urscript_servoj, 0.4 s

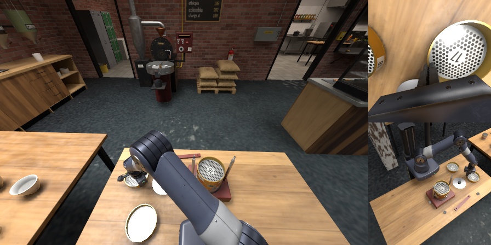R joints -55 63 74 0 43 -80, 357 426 37, 0 0 -100, 71 70 0, 4. Torso joints 539. Base. Camera 26 158 814, 77 2 -64, 3 -100 0
servoj([-0.9593, 1.0983, 1.2902, 0.0055, 0.7528, -1.3949])
rq_move(247)
set_torso([0.539])
set_base([0.000, 0.000, 0.0000])

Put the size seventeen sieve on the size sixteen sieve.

servoj([-0.9550, 1.0458, 1.3067, 0.0095, 0.7890, -1.3969])
rq_move(255)
set_base([0.000, 0.000, -0.0001])
